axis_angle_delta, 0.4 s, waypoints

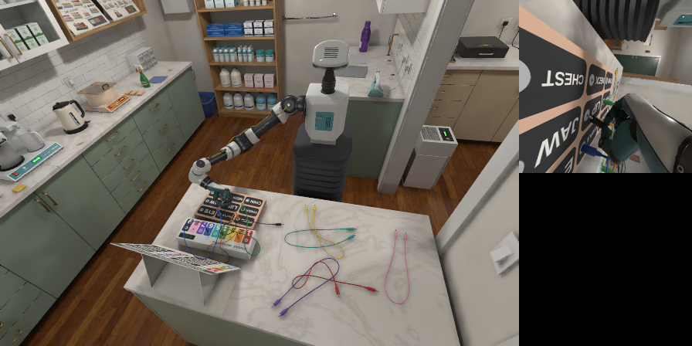R 507 -424 939, 68 42 -60, -52 86 0, 0, tips 17 38 106, 19 53 109, 7 45 63, -10 43 56, -22 42 51. Base. Camera 1199 54 1898, -68 -27 -68, -28 95 -9

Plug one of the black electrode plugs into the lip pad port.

position: 0.1 0.1 -0.1; thumb: 0.1 0.6 -0.3; index: 0.1 -0.6 -0.3; middle: 0.0 0.0 0.0; ring: 0.0 0.0 0.0; little: 0.1 -0.1 0.0
base: 0.0 0.0 0.0
